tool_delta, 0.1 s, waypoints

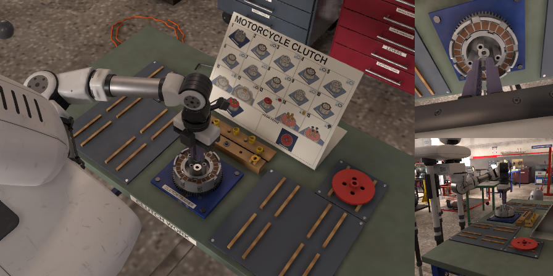R -23 920 736, 0 100 0, 79 0 -61, 9. Base. Camera 1026, 0 76 65, 100 0 0

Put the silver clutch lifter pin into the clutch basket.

R500500512500500500491 B500500500
